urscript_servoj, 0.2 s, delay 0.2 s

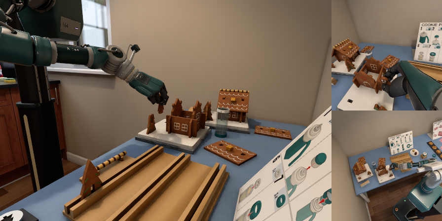R joints 26 53 -57 116 11 -48 106, 516 -101 168, 23 57 -79, 92 -39 -1, 3, tips 15 38 124, 23 55 125, 7 56 125, -10 41 57, -21 40 52. Torso joints 843. Base. Camera 622 -772 308, -12 96 -25, 99 13 2
servoj([0.4579, 0.9208, -0.9863, 2.0228, 0.1955, -0.8408, 1.8513])
rq_move(248)
set_thumb([0.015, 0.038, 0.124])
set_index([0.023, 0.055, 0.125])
set_middle([0.007, 0.056, 0.125])
set_ring([-0.010, 0.041, 0.057])
set_little([-0.021, 0.040, 0.052])
set_torso([0.843])
set_base([0.000, 0.000, 0.0000])

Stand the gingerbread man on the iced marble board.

servoj([0.5261, 0.5968, -1.0763, 1.9644, 0.0577, -1.0703, 1.8537])
rq_move(255)
set_thumb([0.017, 0.056, 0.117])
set_index([0.021, 0.045, 0.122])
set_middle([0.005, 0.047, 0.120])
set_ring([-0.011, 0.042, 0.056])
set_little([-0.021, 0.041, 0.051])
set_base([0.000, 0.000, -0.0001])
